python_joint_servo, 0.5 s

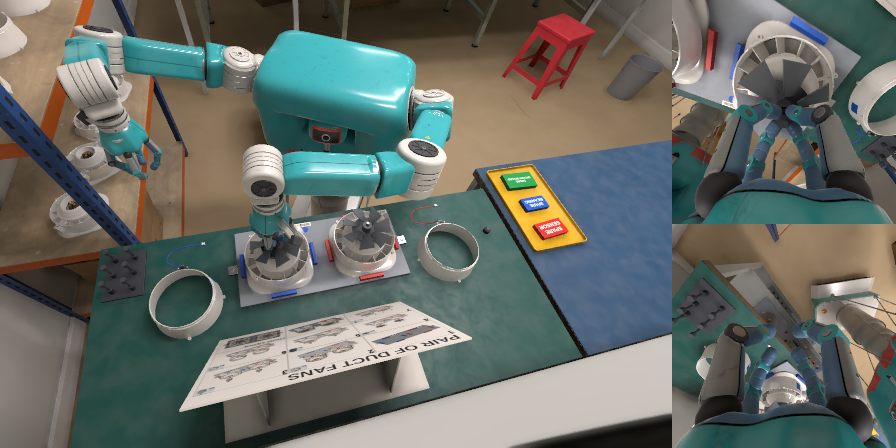R joints 99 81 -62 101 -70 107 100, 447 -341 176, 0 0 -100, -60 80 0, 29, tips 0 -21 123, 21 0 123, 0 21 123, -21 0 123. L joints 113 24 -73 66 -76 97 76, 505 -8 129, 0 -1 -100, 99 16 0, 11, tips 0 12 122, 13 0 122, 0 -12 122, -12 0 122. Torso joints 266. Base. Camera 832 180 764, -53 -9 -84, -26 96 6
right.servo_j([1.722, 1.413, -1.084, 1.763, -1.216, 1.860, 1.743])
right.gripper.move(0.029)
right.move_thumb(0.000, -0.021, 0.123)
right.move_index(0.021, 0.000, 0.123)
right.move_middle(0.000, 0.021, 0.123)
right.move_ring(-0.021, 0.000, 0.123)
left.servo_j([1.967, 0.417, -1.267, 1.146, -1.320, 1.700, 1.332])
left.gripper.move(0.011)
left.move_thumb(0.000, 0.012, 0.122)
left.move_index(0.013, 0.000, 0.122)
left.move_middle(0.000, -0.012, 0.122)
left.move_ring(-0.012, 0.000, 0.122)
torso.move(0.266)
base.move(0.000, 0.000, 0.000)

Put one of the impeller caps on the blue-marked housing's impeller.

right.servo_j([1.725, 1.414, -1.083, 1.763, -1.215, 1.862, 1.744])
right.move_thumb(0.000, -0.020, 0.123)
right.move_index(0.022, 0.000, 0.123)
left.servo_j([1.981, 0.414, -1.264, 1.133, -1.308, 1.718, 1.328])
left.gripper.move(0.000)
left.move_thumb(0.000, -0.009, 0.109)
left.move_index(-0.015, 0.000, 0.101)
left.move_middle(0.000, 0.016, 0.101)
left.move_ring(0.016, 0.000, 0.101)
